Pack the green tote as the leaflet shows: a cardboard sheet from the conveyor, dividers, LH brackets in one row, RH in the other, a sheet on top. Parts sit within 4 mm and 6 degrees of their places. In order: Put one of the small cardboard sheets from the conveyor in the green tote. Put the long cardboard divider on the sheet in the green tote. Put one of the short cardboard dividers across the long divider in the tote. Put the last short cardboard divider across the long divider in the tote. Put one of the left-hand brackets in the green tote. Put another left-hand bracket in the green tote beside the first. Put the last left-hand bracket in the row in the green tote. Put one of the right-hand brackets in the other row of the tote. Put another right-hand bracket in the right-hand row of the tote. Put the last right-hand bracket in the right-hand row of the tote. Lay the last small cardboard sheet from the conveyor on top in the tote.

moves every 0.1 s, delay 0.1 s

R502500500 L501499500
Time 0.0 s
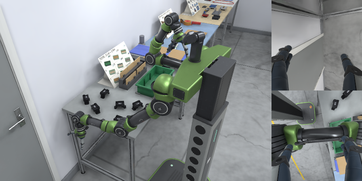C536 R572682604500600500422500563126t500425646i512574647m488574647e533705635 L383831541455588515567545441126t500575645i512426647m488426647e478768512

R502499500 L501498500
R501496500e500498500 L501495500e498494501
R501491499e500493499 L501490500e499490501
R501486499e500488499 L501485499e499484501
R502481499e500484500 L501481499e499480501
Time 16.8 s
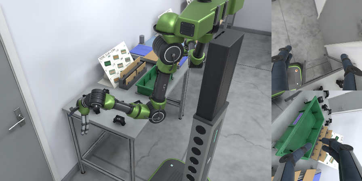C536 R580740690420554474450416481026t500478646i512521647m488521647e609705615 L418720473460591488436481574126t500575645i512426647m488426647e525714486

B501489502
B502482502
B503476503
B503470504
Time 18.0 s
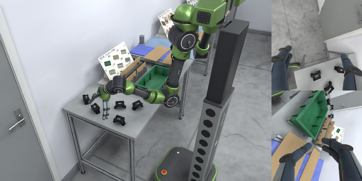C536 R597740731421554470451416478026t500478646i512521647m488521647e630705659 L446720506460591487432481571126t500575645i512426647m488426647e552714525

B507435509
B507434510
B508434510
B508434510
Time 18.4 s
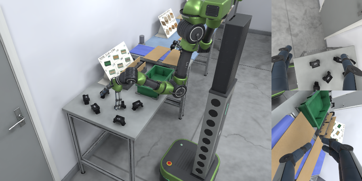C536 R606740756422554467451416477026t500478646i512521647m488521647e641705685 L462720527461591485430481569126t500575645i512426647m488426647e568714549

B508435509
B507437509
B507440509
B506443509
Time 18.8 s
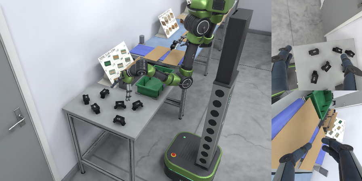C536 R614741781423554465452416476026t500478646i512521647m488521647e651705710 L476720547461591484428481567126t500575645i512426647m488426647e581714572

B506446508
B506450507
B505455506
B504461506
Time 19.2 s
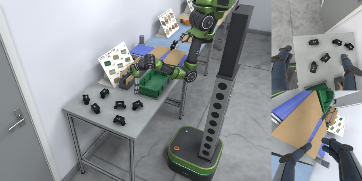C536 R619741798424554464453416475026t500478646i512521647m488521647e657705725 L487720562461591483427481565126t500575645i512426647m488426647e590714587

B504466505
B503471504
B502477503
B502484503
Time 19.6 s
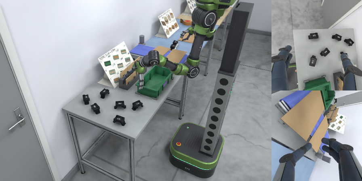C536 R623741810424554462453416474026t500478646i512521647m488521647e662705739 L493720573462591483426481564126t500575645i512426647m488426647e597714600

B501491502
hold
hold
hold
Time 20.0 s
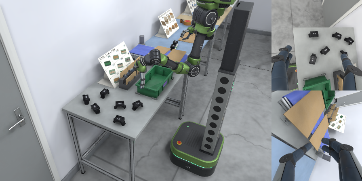C536 R624740813425554462453416474026t500478646i512521647m488521647e663705744 L495720575462591483425481564126t500575645i512426647m488426647e599714604

hold
hold
R500510500499500502500
R498521499497500505500
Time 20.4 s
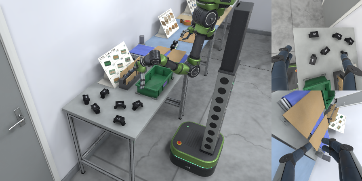C536 R623740813425554462453416474026t500478646i512521647m488521647e663705744 L495720574462591483425481564126t500575645i512426647m488426647e599714603

R496536496495499509500
R494547495493499511500
R493555494492499513500
R493558494492500513500
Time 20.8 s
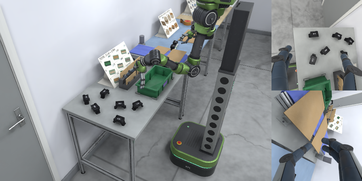C536 R621755812419541457464409480026t500478646i512521647m488521647e664704747 L495720574462591483426481564126t500575645i512426647m488426647e599714604

R492552492493500512500
R490542488494500509500
R487528482496500506500
R484515477
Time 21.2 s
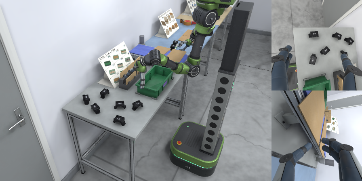C536 R618770809415527454476404487026t500478646i512521647m488521647e664700754 L495720575462591483426481564126t500575645i512426647m488426647e599714603

R485506477
R488502480
R492500487
hold
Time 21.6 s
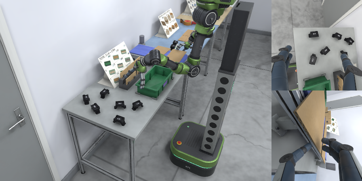C536 R613772802415526454477403488026t500478646i512521647m488521647e663703748 L495720574462591483425481564126t500575645i512426647m488426647e599714604

hold
hold
hold
hold
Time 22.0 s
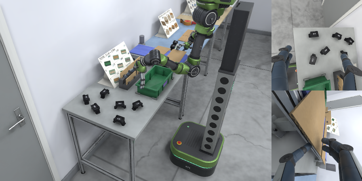C536 R612772802415526454477403488026t500478646i512521647m488521647e662704747 L495720575462591483425481564126t500575645i512426647m488426647e599714604

Rt500506500i500495500m500495500
hold
Rt500506500i500495500m500495500
Rt500506500i500495500m500495500
Rt500506500i500495500m500495500
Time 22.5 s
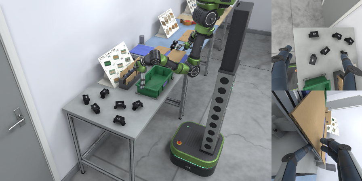C536 R612772802415526454477403488015t500484646i512516647m488516647e662704747 L495720574462591483425481564126t500575645i512426647m488426647e599714604

Rt500506500i500495500m500495500
Rt500506500i500495500m500495500
Rt500506500i500495500m500495500
Rt500501499i500499499m500499499
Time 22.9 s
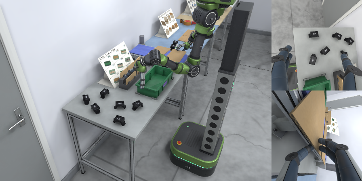C536 R612772802415526454477403488003t500491646i512511647m488511647e662704747 L495720575462591483425481564126t500575645i512426647m488426647e599714604

Rt500510494i500491496m500491496
Rt500520488i500483492m500483492
Rt500527483i500478489m500478489
R501495499499500502500
R501488499497500505500
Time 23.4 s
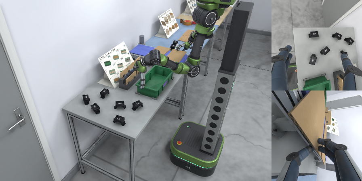C536 R612772802415525454478403488000t500493644i512509646m488509646e662704747 L495720575462591483425481564126t500575645i512426647m488426647e599714604

R501478499495500510500t500525484
R500468498492500515500
R500460497490500518500
R500456496489500520500
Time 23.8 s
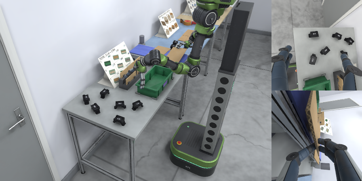C536 R612764801413512453489401495000t500494643i512509646m488509646e663703748 L495720575462591483425481564126t500575645i512426647m488426647e599714604

R495457487490500519500t500523486i500479489m500479489
R486461472492500516500
R476468455495500512500t500521488i500478489m500477488
R469477441
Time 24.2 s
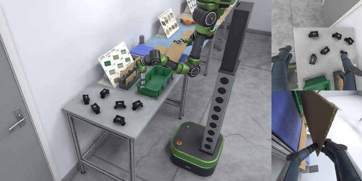C536 R609750796412489453510401505000t500496642i512510646m488510647e664705745 L495720575462591483425481564126t500575645i512426647m488426647e599714604

R465485433500501504500
R463490429501501503500
R463493429
R463495429501501502500
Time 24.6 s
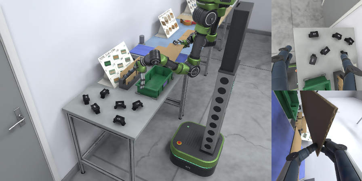C536 R595745772413485454514401504000t500496642i512509646m488510647e663713717 L495720574462591483425481564126t500575645i512426647m488426647e599714604

R463497430501501502500
R464498430
R464500431501501502500t500520489i500477488m500476487
R464501430502501501500
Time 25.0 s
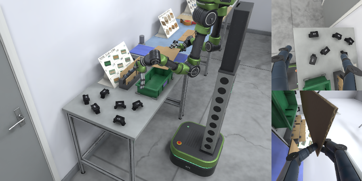C536 R583744751412485454516401503000t500496642i512509646m488510647e667714702 L495720574462591483425481564126t500575645i512426647m488426647e599714604

R464503431502502501500
R464504431
R467505435501501501500
R470505442501501501500
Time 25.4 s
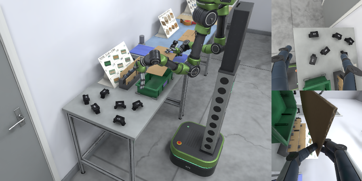C536 R569745725412484455517401501000t500495643i512509646m488510646e679713691 L495720574462591483425481564126t500575645i512426647m488426647e599714604

R476504453501501501500
R483503466
R490502478
hold
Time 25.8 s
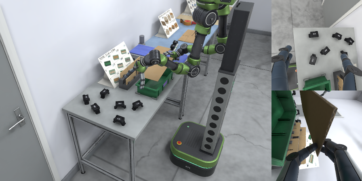C536 R561746712412484456518402500000t500495643i512509646m488510646e684712693 L495720574462591483425481564126t500575645i512426647m488426647e599714604

R499500495t500519490i500477487m500476486
R500500499
hold
hold
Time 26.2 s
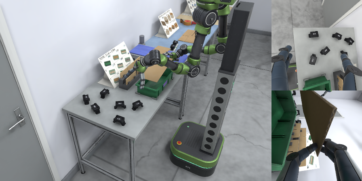C536 R561746711412484456518402500000t500495643i512509646m488510646e684712693 L495720574462591483425481564126t500575645i512426647m488426647e599714604

hold
hold
hold
R502499501
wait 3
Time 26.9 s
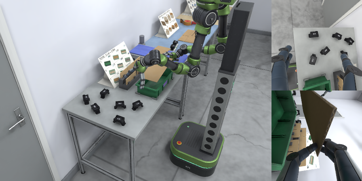C536 R561746711412484456518402500000t500495643i512509646m488510646e684712693 L495720574462591483425481564126t500575645i512426647m488426647e599714603

R500504498504500498500
R499508495507500496500
R497513491512500493500t500518491m500475486
R495517489516501491500
R494520488519501490500
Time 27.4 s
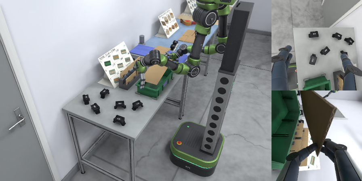C536 R560750709411494455512401491000t500495643i512509646m488510646e685712694 L495720574462591483425481564126t500575645i512426647m488426647e599714603

R494521488520501489500
R496520490518501486500
R498517494515503483500
R499515498512505481500
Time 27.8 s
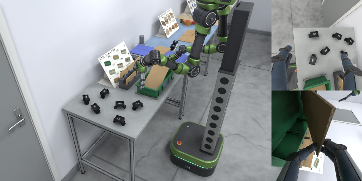C536 R558757706411513456500404471000t500495643i512509646m488509646e686712696 L495720574462591483425481564126t500575645i512426647m488426647e599714603

R501514500511506480500
R501513502510506479500
R502513502510506479500
R501512502509506481500
